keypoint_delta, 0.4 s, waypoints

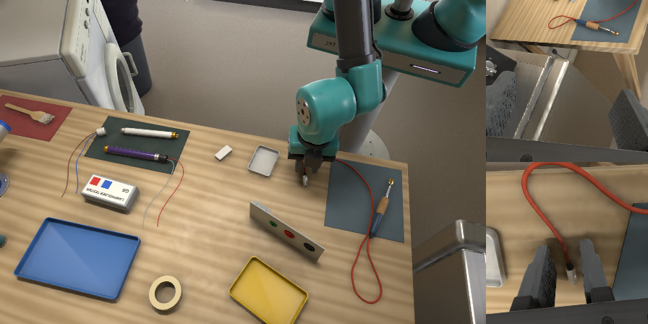R 136 602 381, 1 100 0, 100 -1 -9, 27. L 556 422 358, -79 45 -41, -6 62 79, 94. Camera 628, -1 84 54, 100 1 0

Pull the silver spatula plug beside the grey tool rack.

R500517502499500498499500499 L500500500
